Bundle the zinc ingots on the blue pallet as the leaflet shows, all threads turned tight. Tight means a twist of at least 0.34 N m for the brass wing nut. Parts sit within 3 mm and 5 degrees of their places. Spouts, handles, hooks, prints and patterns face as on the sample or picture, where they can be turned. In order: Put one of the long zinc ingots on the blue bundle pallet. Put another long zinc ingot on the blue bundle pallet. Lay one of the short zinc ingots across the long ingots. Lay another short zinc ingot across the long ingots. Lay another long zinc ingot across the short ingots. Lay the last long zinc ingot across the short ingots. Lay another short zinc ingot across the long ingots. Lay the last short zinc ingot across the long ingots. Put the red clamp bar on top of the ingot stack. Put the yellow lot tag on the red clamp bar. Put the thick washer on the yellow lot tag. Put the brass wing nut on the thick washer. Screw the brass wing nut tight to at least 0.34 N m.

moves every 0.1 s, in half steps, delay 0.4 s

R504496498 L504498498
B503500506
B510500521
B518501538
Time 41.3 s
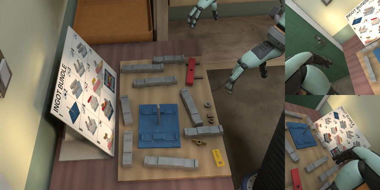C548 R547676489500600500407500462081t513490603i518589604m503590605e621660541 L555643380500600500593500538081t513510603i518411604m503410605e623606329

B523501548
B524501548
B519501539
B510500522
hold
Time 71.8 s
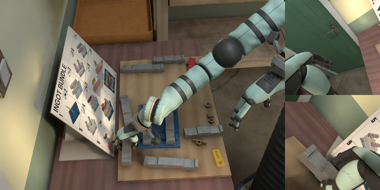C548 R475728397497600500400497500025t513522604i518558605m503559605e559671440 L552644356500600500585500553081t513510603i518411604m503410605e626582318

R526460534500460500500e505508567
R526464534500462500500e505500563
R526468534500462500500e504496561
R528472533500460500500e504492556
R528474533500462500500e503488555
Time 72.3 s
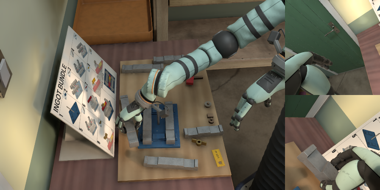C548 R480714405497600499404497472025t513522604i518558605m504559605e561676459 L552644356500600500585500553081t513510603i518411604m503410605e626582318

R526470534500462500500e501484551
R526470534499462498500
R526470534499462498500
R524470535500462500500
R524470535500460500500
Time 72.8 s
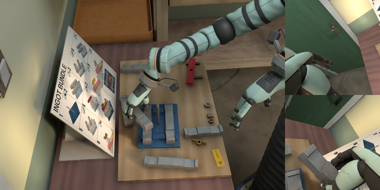C548 R487708415497600499423497437025t513522604i518558605m503559605e563674476 L552644356500600500585500553081t513510603i518411604m503410605e626582318

R527470536499460498500
R526470534497462499500
R526472534498462501500
R526474534500462500500
R526480534502462499500
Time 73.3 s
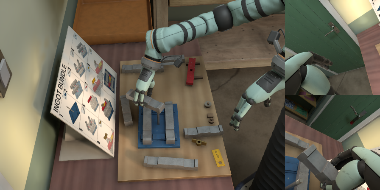C548 R493702424498600498448497415025t513522604i518558605m503559605e564669487 L552644356500600500584500553081t513510603i518411604m503410605e626582318

R526492534499462498500
R525506532499464498500
R520536526500470500500
R513564518500480500500
R509578509500490500500
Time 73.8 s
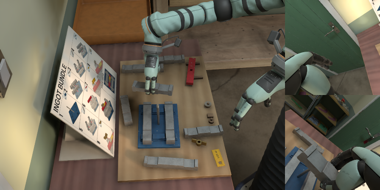C548 R500699434499600497485497401025t513522604i518558605m503559605e565665494 L552644356500600500584500553081t513510603i518411604m503410605e626582318

R505578502
R504564498
R504544498
R504518500
hold
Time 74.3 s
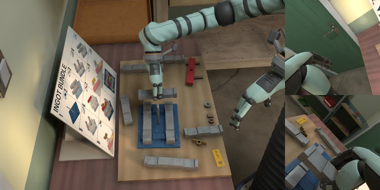C548 R503718438500600496498496400025t513522604i518558605m503559605e567672490 L552644356500600500584500553081t513510603i518411604m503410605e626582318

hold
R504492498500500500500
hold
hold
R503498501501500502500
R503502501500502504500
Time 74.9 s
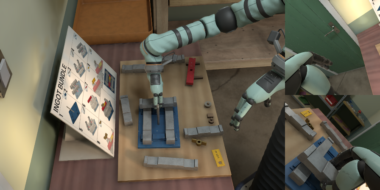C548 R503725437500600497498497400025t513522604i518558605m503559605e568674488 L552644356500600500584500553081t513510603i518411604m503410605e626582318

R504504500501502506500
R504504500501502506500
R504504498
R504502498
R504500498
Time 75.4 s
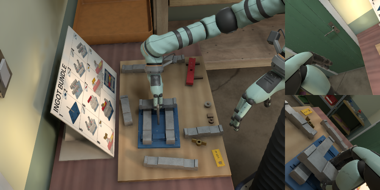C548 R503727438497600497497497400025t513522604i518558605m503559605e569675488 L552644356500600500584500553081t513510603i518411604m503410605e626582318

R502500499m501491496
R503500501
R504500500
hold
hold
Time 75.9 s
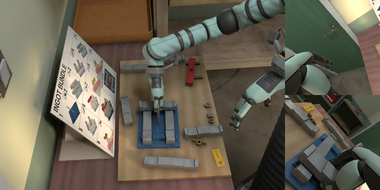C548 R503729438496600497497497400025t513522604i518558605m504559605e570676487 L552644356500600500584500553081t513510603i518411604m503410605e626582318

R504496500t502519494i499488497m500494498
Rt500507498i499496499m500498499
R503496501t500499500i500501500m500501500
Rt500499500i500501500m500501500
Rt500498500i500501500m500501500
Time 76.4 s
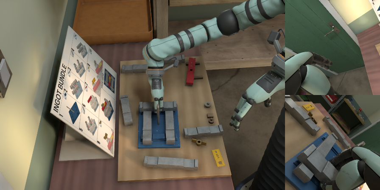C548 R503730438496600497497497400025t513521604i518559605m505559605e570677487 L552644356500600500584500553081t513510603i518411604m503410605e626582318

Rt500498500i500502500m500502500
Rt500493500i500505500m500505500
Rt500494500i500505500
R504496498t500496500i500503500m499502500
Ri499500500
hold
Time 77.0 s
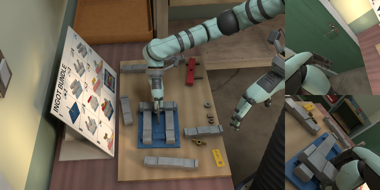C548 R503730438496600497497497400032t513518604i518562605m505563605e570677487 L552644356500600500584500553081t513510603i518411604m503410605e626582318

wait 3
R502492499
R503480501
R503466501e498496505
R496458502500510500500
R487458502500520500500
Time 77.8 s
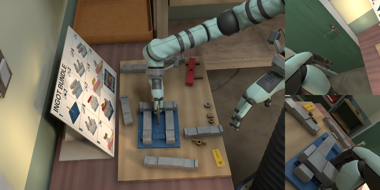C548 R503730438496600497497497400038t513514604i517565605m504565605e570677487 L552644356500600500584500553081t513510603i518411604m503410605e626582318

R480470501499528498500
R476484501499534498500t500498500i500502500m500502500
R476492501500536500500
R476496501500536500500
R476496501500536500500
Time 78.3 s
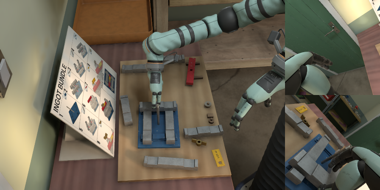C548 R500722438496600498486497401038t513514604i517565605m504565605e570675490 L552644356500600500584500553081t513510603i518411604m503410605e626582318

R476496501500536500500
R474498502500536500500
R474498502500536500500
R476496501498536501500
R476498501498536501500
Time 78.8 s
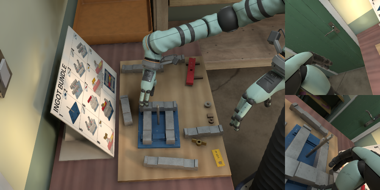C548 R493721439497600499453497412042t513512604i517566605m504567605e570675489 L552644356500600500584500553081t513510603i518411604m503410605e626582318

R476498501500536500500
R476498501501536502500
R474498502501538502500
R476500501500538500500
R476502501500536500500
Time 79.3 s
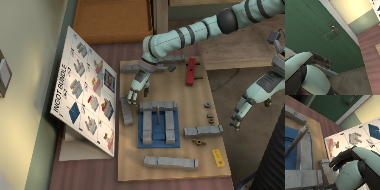C548 R485721439497600499426497433042t513512604i517566605m504567605e569676486 L552644356500600500584500553081t513510603i518411604m503410605e626582318

R474502502500536500500
R476508501500536500500
R479514502501532502500
R487522500501522502500
R496526500501512502500
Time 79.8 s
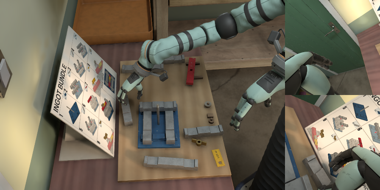C548 R476723440497600499406497467042t513512604i517566605m504567605e566677479 L552644356500600500584500553081t513510603i518411604m503410605e626582318

R500516500
hold
hold
hold
R504512498
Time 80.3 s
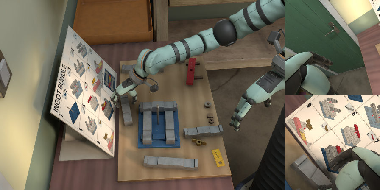C548 R472729440497600500401497484042t513512604i517566605m504567605e565677473 L552644356500600500584500553081t513510603i518411604m503410605e626582318

R502526499
R502532499
R502530499
R503514501
hold
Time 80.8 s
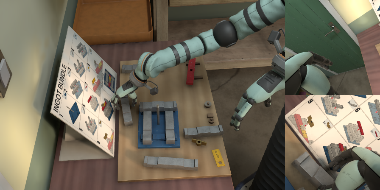C548 R472732440497600500401497484042t513512604i517566605m504567605e564678471 L552644356500600500584500553081t513510603i518411604m503410605e626582318

hold
Rt500503500i500497500m500497500
Rt500509500i500492500m500492500
Rt500506500i500494500m500493500
Rt500508499i500496499m500498499
Rt500501500i500498500m500499500
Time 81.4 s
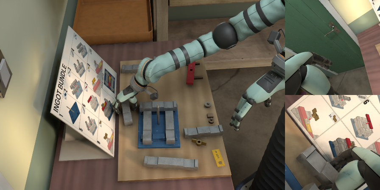C548 R472737440497600500401497484040t513513604i517565605m504566605e564678470 L552644356500600500584500553081t513510603i518411604m503410605e626582318

Rt500498500i500496500m500496500
Ri500501500
Rm500495500
Rt500507499i500496499m500499499
Rt501518496i500488497m500496498
Rt502527492i500482495m500493497
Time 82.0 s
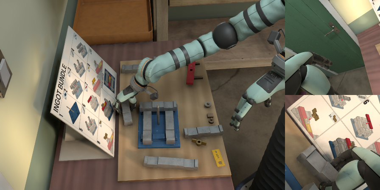C548 R472737440497600500401497484029t513517604i517559605m504559605e564678470 L552644356500600500584500553081t513510603i518411604m503410605e626582318

Rt502526492m500492497
Ri499484495m500491497
Ri499483495
R504494498
R504480498
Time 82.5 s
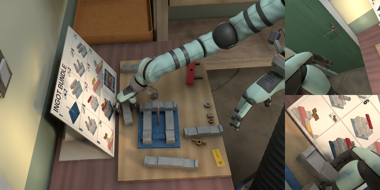C548 R472737440497600500401497484025t513520604i518557605m504558605e564678470 L552644356500600500584500553081t513510603i518411604m503410605e626582318

R503462501
R503436501
R504410498
R507394496500498500500t503524492i499485495m500492497
R510390493498494501500t503523493i499486496m500493498
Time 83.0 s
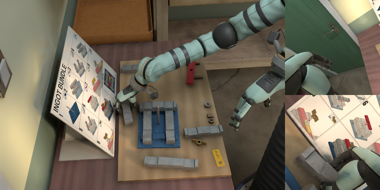C548 R472732440497600500401497484025t512519604i518556605m503557605e565678471 L552644356500600500584500553081t513510603i518411604m503410605e626582318

R518406482500480500500t503522493
R525428474500468500500
R529452469500464500500t502521493i500486495
R529470469499462498500t502520494i500487495
R531482469499462498500t502519495i500487496m501494498
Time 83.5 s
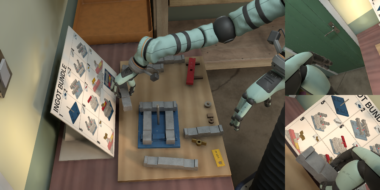C548 R475708438496600500404496474025t513520604i517557605m503557605e564675477 L552644356500600500584500553081t513510603i518411604m503410605e626582318

R531488469500462500500
R531492469500462500500t502520494i499487496
R531494469498462501500e500502491
R529494469498462501500e499504489
R529494469500462500500t502522493i499486495m500493497e495498491
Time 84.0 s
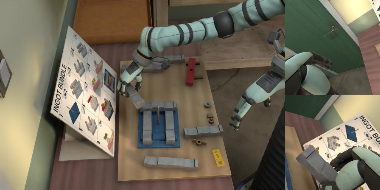C548 R481704430497600499417497445025t513519604i518557605m504557605e564674480 L552644356500600500584500553081t513510603i518411604m503410605e626582318

R531496469499464498500
R531494469499464498500t502523493
R531496469500462500500i500485495
R529496469500462500500t502524492m500493497
R529498469500464500500
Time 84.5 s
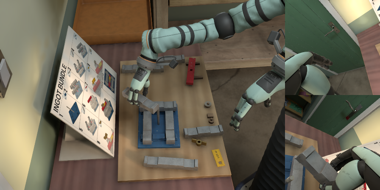C548 R490704421498600497444497417025t513519604i517557605m504557605e564674479 L552644356500600500584500553081t513510603i518411604m503410605e626582318

R531504469500464500500
R532516470500462500500
R530524471500464500500
R524546477500472500500
R518562482500480500500
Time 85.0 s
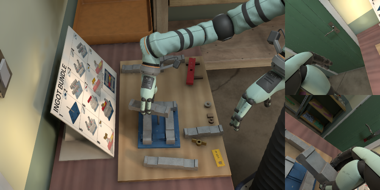C548 R497706413499600497474497404025t513520604i518557605m504557605e562674475 L552644356500600500584500553081t513510603i518411604m503410605e626582318

R512558489500488500500
R507542496t502523493
R504518500
hold
R503492501
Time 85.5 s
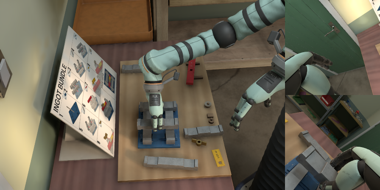C548 R502722408500600497498497400025t513520604i518557605m504557605e563677468 L552644356500600500584500553081t513510603i518411604m503410605e626582318

Rt502522493i499486496m500493498
hold
R503496501
R503502501501502502500
R504504500t502520494i499486496m500494498
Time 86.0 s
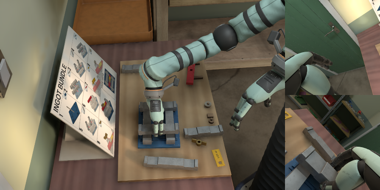C548 R502724408500600497498497400025t513520604i518557605m504557605e564677467 L552644356500600500584500553081t513510603i518411604m503410605e626582318

R504502500503502501500i499487496
R504502500t502519494
R504502498500500500500
R504500498t502519495
R502500499
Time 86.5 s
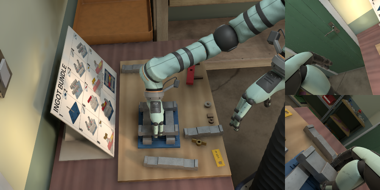C548 R502727408499600498497498400025t513520604i517557605m504558605e564678467 L552644356500600500584500553081t513510603i518411604m503410605e626582318

R503500501t502520494
R504498500
hold
hold
Rt502521493i500486495
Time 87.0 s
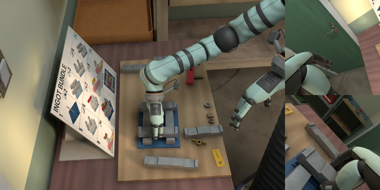C548 R502729408499600498497498400025t513520604i517557605m504558605e564678466 L552644356500600500584500553081t513510603i518411604m503410605e626582318

R502494499
hold
Rt502522493i499485495m500493497
R503496501t501517495i499488496m500494498
Rt500506499i500496499m500498499
Rt500499500i501500500m500501500
Rt500499500i501501500m500502500
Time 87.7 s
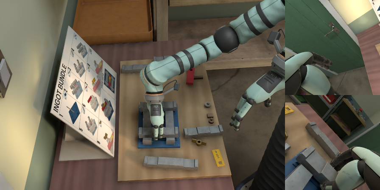C548 R502730408499600498497498400025t513520604i517557605m503558605e564678466 L552644356500600500584500553081t513510603i518411604m503410605e626582318

Rt500498500i500502500m500502500
Rt500498500i500502500m500502500
Rt500495500i500506500m500505500
Rt500496500
Ri500504500
Rt500499500
hold
R504496498
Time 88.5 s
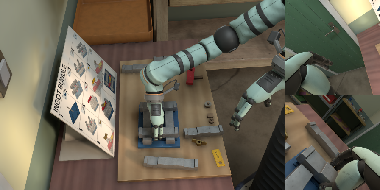C548 R502730408499600498497498400035t512515604i518562605m503562605e564678466 L552644356500600500584500553081t513510603i518411604m503410605e626582318

hold
Rt500501500
R503492501
R503480501
R504464498
R509448487501502506500
R516444470500504513500t500498500i500502500m500502500
R527474442499506521500e522526491
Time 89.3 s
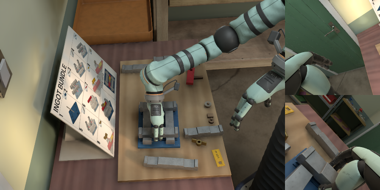C548 R502728408499600498497498400038t512514604i518565605m503565605e564678466 L552644356500600500584500553081t513510603i518411604m503410605e626582318

R537508418499508530500e538542469
R540526410499510534500
R535530415498508532500
R526532440500506522500
R518528464500504513500
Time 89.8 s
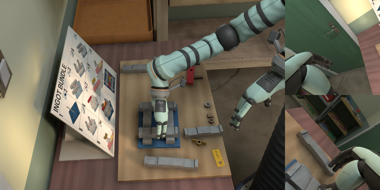C548 R506720398487599498493497400041t512513604i518566605m503566605e569683466 L552644356500600500584500553081t513510603i518411604m503410605e626582318

R510516484499502507500
hold
hold
hold
hold
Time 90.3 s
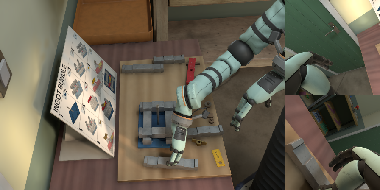C548 R512729382466594499488495401041t512512604i518567605m503567605e577689458 L552644355500600500584500553081t513510603i518411604m503410605e626582318

hold
hold
R501498502
hold
R503496501
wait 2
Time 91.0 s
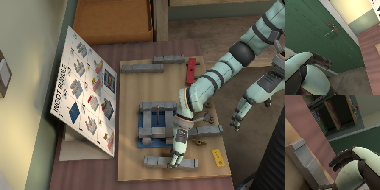C548 R512729382465594499488495401041t512512604i518567605m503567605e577689459 L552644356500600500584500553081t513510603i518411604m503410605e626582318

R502506499
R502516499
R504522500
R504522500
R502522499
R504518498
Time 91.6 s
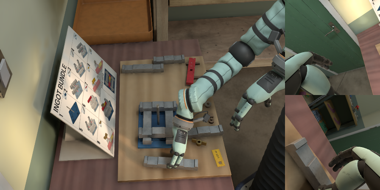C548 R512731382465594499488495401041t512512604i518567605m503567605e577690458 L552644356500600500584500553081t513510603i518411604m503410605e626582318

R504510498
hold
hold
Rt500503500i500497500m500497500
Rt500509500i500492500m500491500
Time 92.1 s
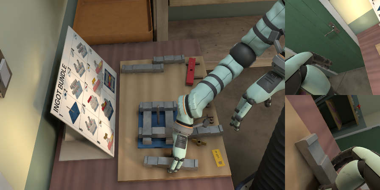C548 R512737382465594499488495401041t512512604i518567605m503567605e578690457 L552644356500600500584500553081t513510603i518411604m503410605e626582318

Rt500503500i500496500m500496500
Rt501510499i500495499m500497499
Rt502520495i499488497m500494498
Rt503531489i499481494m500490496
Rt503530488i499481494m500490497
Ri499481494m500489497
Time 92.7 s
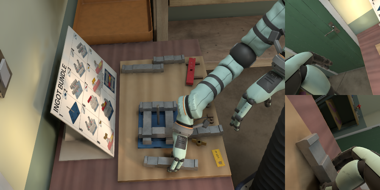C548 R512737381465594499488495401031t512518604i518561605m503561605e578690457 L552644356500600500584500553081t513510603i518411604m503410605e626582318

hold
Ri500480494
R503492501m501489496
R503480501
R503462501
R499440503500504500500t502527490i499481494
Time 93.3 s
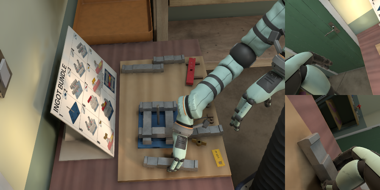C548 R512737381465594499488495401024t513522604i517559605m503560605e578690457 L552644356500600500584500553081t513510603i518411604m503410605e626582318

R498422510501510502500
R494432519501522502500t501525490i499483494m500490496e506504499
R488454529500532500500m500491497
R485468532500536500500t501524491i499484495
R485472532501538502500
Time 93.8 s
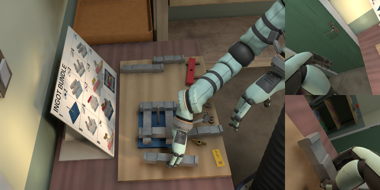C548 R511725383465594502482495402024t513522604i518558605m504559605e577689459 L552644356500600500584500553081t513510603i518411604m503410605e626582318

R485478532501538502500
R483480533500538500500
R484480530500538500500
R484478530501536502500
R485478532501536502500
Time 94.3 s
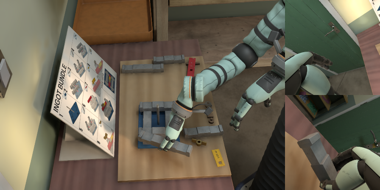C548 R506719392468594512452495412025t513521604i518558605m503559605e581692458 L552644356500600500584500553081t513510603i518411604m503410605e626582318

R483480533501538502500
R485480532501538502500
R485480532501536502500e489494492
R484480530501536502500e485490492
R483480533501538502500e487490484
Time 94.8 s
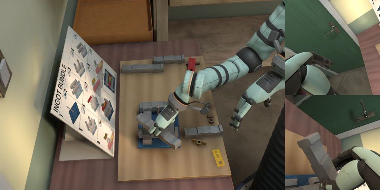C548 R500716403475594524422495437025t513522604i518558605m503559605e583693453 L552644356500600500584500553081t513510603i518411604m503410605e626582318

R483480533500538500500e481488489
R485482532502536499500e478488491
R485484532503536501500t500523492i499485495m500492497
R485490532501536502500
R487502531501536502500
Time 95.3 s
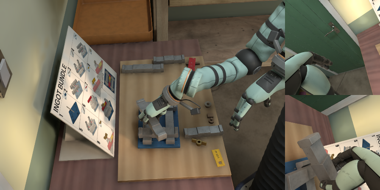C548 R495713412484594530406495466025t513522604i518558605m503559605e581691451 L552644356500600500584500553081t513510603i518411604m503410605e626582318

R489514528500532500500t501524491e485488492
R496526518500520500500
R504530507
R507518501501502502500
hold
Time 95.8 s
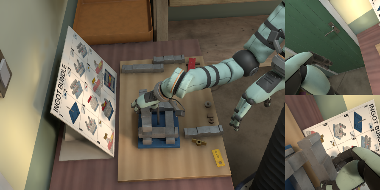C548 R491715421495594534400495499025t513521604i518558605m503559605e577689447 L552644356500600500584500553081t513510603i518411604m503410605e626582318

hold
hold
R504492498
hold
R504490498
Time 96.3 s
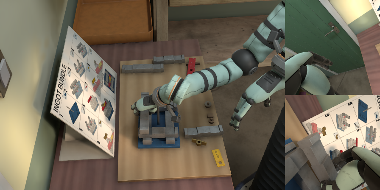C548 R491720422496594534400495503025t513521604i518558605m503559605e578689448 L552644356500600500584500553081t513510603i518411604m503410605e626582318

hold
hold
hold
R507496496503500501500
R512502496505500502500
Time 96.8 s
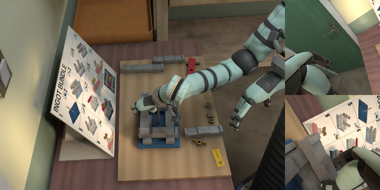C548 R491720422496594534400495502025t513521604i518558605m503559605e578689448 L552644356500600500584500553081t513510603i518411604m503410605e626582318

R513504498507500501500
R512504496505500502500
R508502498504500503500
R504500500
R504500500
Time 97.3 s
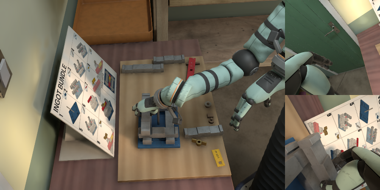C548 R492722422496593537400494502025t513521604i518558605m503559605e578690447 L552644356500600500584500553081t513510603i518411604m503410605e626582318

R504498498
R504498498
R504498498
hold
hold
